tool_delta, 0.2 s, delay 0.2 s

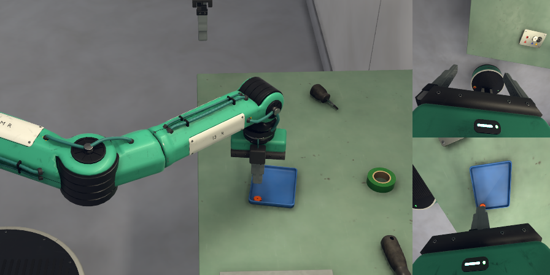R 98 1022 1066, 1 100 0, 99 -1 -11, 0. L -20 883 1469, 0 100 0, 2 0 -100, 110. Camera 1935, -1 65 76, 100 1 0

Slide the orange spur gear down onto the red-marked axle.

R492501513500500501500 L500500500
